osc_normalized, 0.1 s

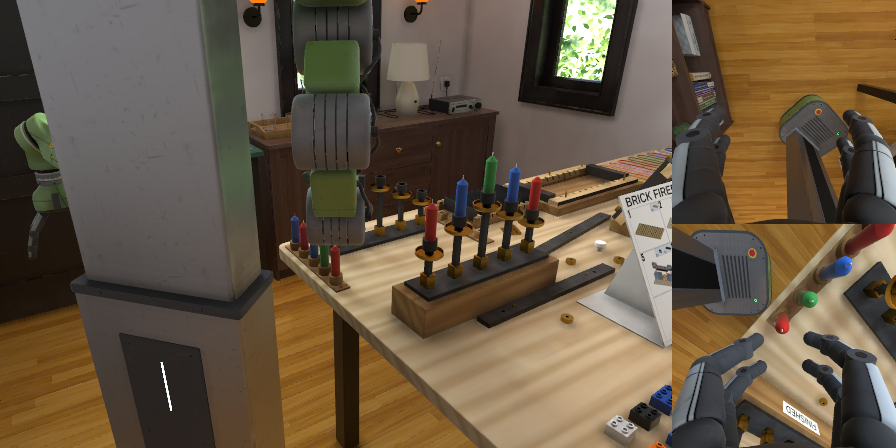R 323 -134 146, 1 0 -100, 100 4 1, 44, tips 18 -30 147, 18 30 146, -18 30 146, -18 -29 146. L 128 464 128, 0 0 -100, 70 -71 0, 126, tips 18 74 147, 18 -74 147, -18 -74 147, -18 74 147. Base. Camera -651 -423 599, 88 27 -40, 29 -96 -2

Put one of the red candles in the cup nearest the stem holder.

[0.000, 0.001, -0.004, 0.002, 0.003, 0.005, 0.31, 0.000, 0.000, 0.000, 0.000, 0.000, 0.000, 0.000, 0.000, 0.000, 0.000, 0.000, 0.000, 0.000, 0.000, 0.000, 0.000, 0.000, 0.000, -1.00, 0.000, 0.000, 0.000, 0.000, 0.000, 0.000, 0.000, 0.000, 0.000, 0.000, 0.000, 0.000, 0.000, 0.000, 0.000]
